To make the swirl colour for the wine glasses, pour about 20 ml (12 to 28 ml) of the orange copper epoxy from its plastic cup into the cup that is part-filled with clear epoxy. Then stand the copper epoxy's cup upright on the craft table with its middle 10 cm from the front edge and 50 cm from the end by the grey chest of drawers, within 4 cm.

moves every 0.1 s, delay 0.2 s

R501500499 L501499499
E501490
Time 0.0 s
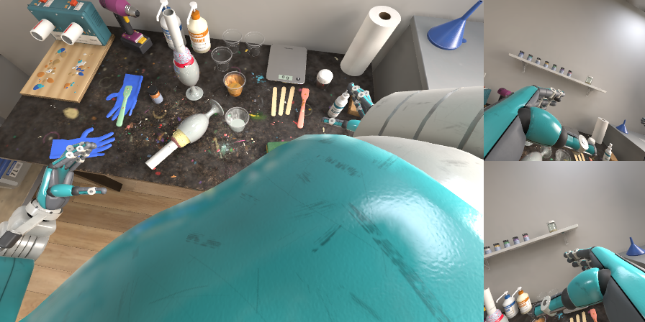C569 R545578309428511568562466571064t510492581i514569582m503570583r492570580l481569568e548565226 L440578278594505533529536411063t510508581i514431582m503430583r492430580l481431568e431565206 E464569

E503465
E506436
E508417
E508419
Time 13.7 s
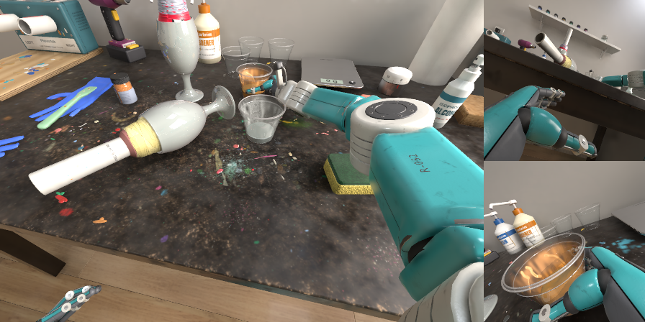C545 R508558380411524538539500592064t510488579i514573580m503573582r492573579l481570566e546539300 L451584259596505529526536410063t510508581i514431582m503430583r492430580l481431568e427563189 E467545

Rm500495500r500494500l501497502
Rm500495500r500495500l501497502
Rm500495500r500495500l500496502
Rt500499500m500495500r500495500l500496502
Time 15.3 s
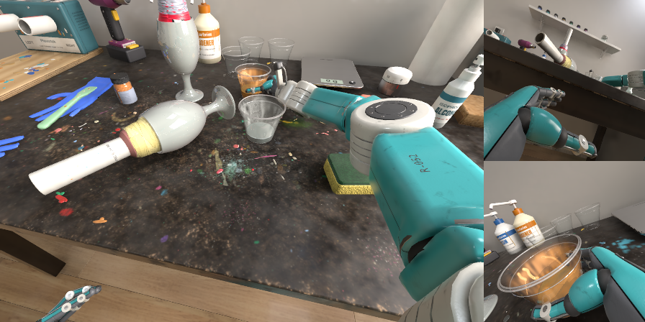C545 R508558380411524538539500592064t510491580i514568583m502562583r492561580l482561571e546539300 L451584259596505529526536410063t510508581i514431582m503430583r492430580l481431568e427563189 E467545

R501496497t498514503i500494500r500499500
R502491496t497514503i500496501m501489499
R505485493
R509481490
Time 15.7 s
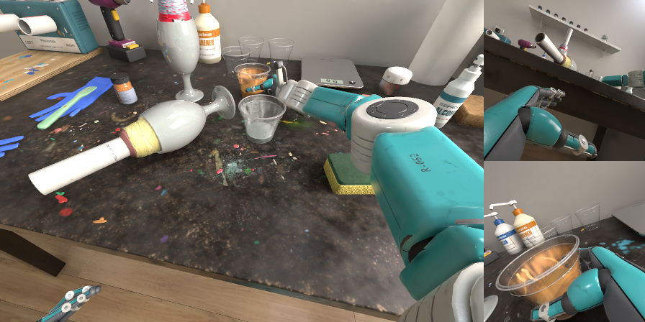C545 R508558380411524538539500592061t510490580i514563583m502559583r492558580l482554572e547539300 L451584259596505529526536410063t510508581i514431582m503430583r492430580l481431568e427563189 E467545

R514481487t499513503i500494500
R518484485
R518487484
R516490486
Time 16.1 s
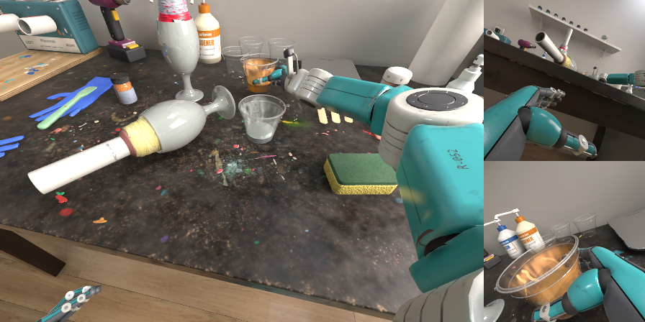C545 R513551377411524538539500592062t509490580i514563583m503560583r491559580l482554572e554535298 L451584259596505529526536410063t510508581i514431582m503430583r492430580l481431568e427563189 E467545

R512493489
Rt500512503i500495501
hold
hold
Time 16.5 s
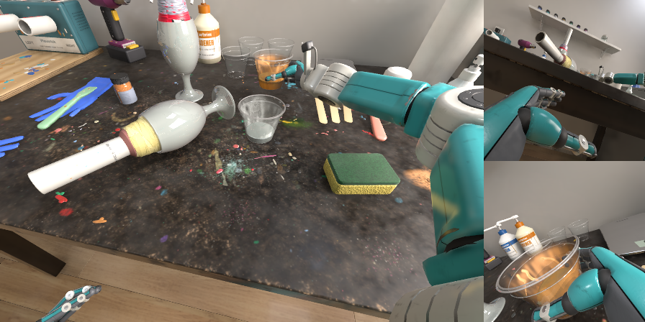C545 R519547372411524538539500592062t509490580i514563582m503560583r492559580l482554572e563532293 L451584259596505529526536410063t510508581i514431582m503430583r492430580l481431568e427563189 E467545

hold
hold
R500498497
hold
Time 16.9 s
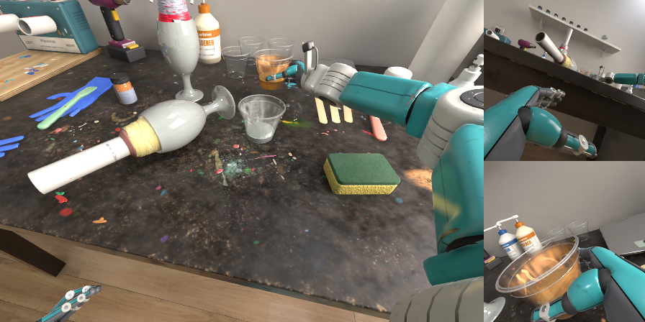C545 R519547372411524538539500592062t509490580i514563583m503560583r492559580l482554572e563532293 L451584259596505529526536410063t510508581i514431582m503430583r492430580l481431568e427563189 E467545

R500498497
hold
hold
hold
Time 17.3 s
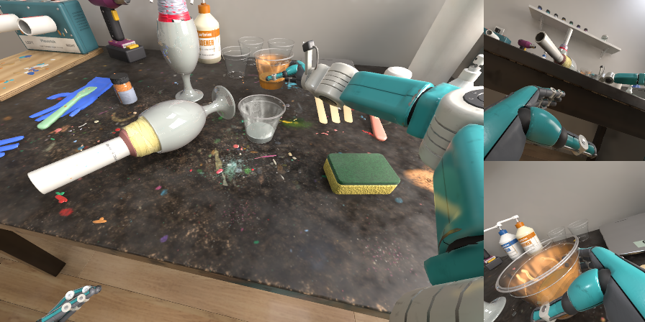C545 R519547372411524538539500592062t509490580i514563583m503560583r492559580l482554572e564532293 L451584259596505529526536410063t510508581i514431582m503430583r492430580l481431568e427563189 E467545

R500498498 L500498499
R500494498e497496502 L500495499e500497502
R500489498e497491501 L500490499e501492502
R500484498e496486501 L501485499e501487502
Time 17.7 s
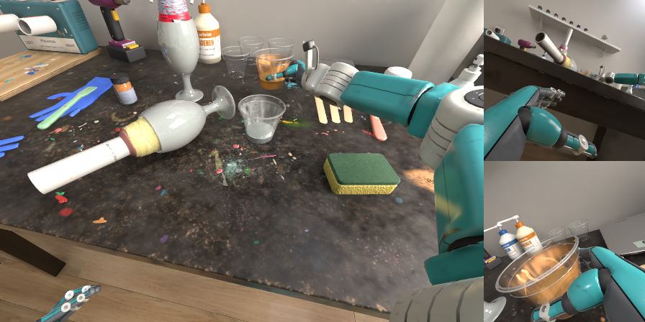C545 R519547372411524538539500592062t509490580i514563583m503560583r492559580l482554572e564532293 L451584259596505529526536410063t510508581i514431582m503430583r492430580l481431568e427563189 E467545

R500480498e496481501 L501481499e501483502
R500476498501500500500e495476501 L500477499e501480501
R499472498e495472501 L500473498e500477500
R499474498t501513503m500489499e495472501 L500474498e500477501
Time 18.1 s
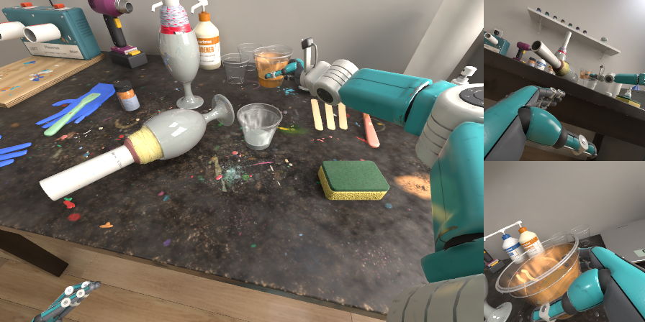C545 R518546373411524538539500592062t509490580i514563583m503560583r492559580l482554572e563533294 L450583261596505529526536410063t510508581i514431582m503430583r492430580l481431568e427564190 E467545

R500476498e495474501 L500476499e501478502
R500477498e495475501 L500478499501500500500e502480502
R500477498e495476501 L500478499e502480502
R500478498e495476501 L500478499e501480502
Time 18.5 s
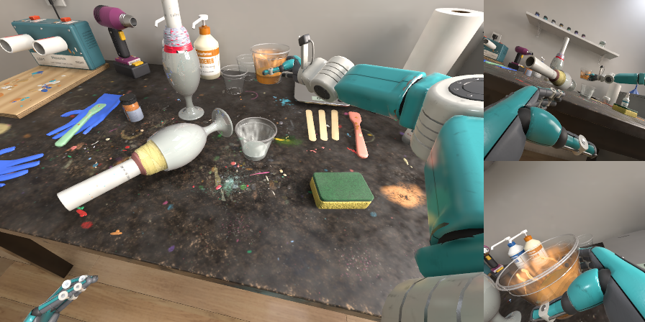C545 R517545375411523538539499592062t511490580i514563583m502560583r492559580l482554572e561532295 L449582262596505529526536410063t510508581i514431582m503430583r492430580l481431568e426564192 E467545

R500479498t498512503e495477501 L500479499e501480502
R499478498e495477501 L500478499e501480501
R499479498e495478501 L501478499e502481501
R500479498e495479501 L501480499e502481502
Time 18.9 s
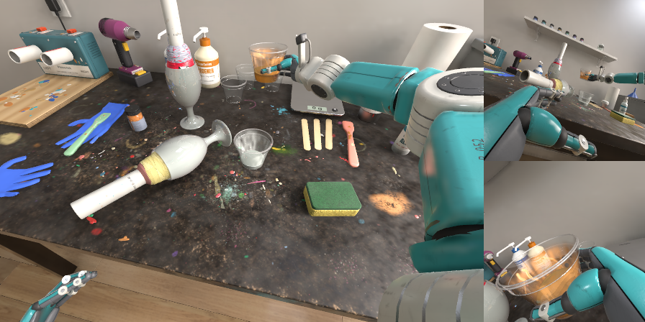C545 R516545376411523538539499592062t510490580i514563583m502560583r492559580l482554572e559530297 L448583264596505529525537411063t510508581i514431582m503430583r492430580l481431568e425564193 E467545

R500478497e495478501 L500479499e501480502
R500479497e495478501 L500479499e501480502
R500478498e494478501 L500478498e501480501
R500479498e494479501 L500479498e502481501
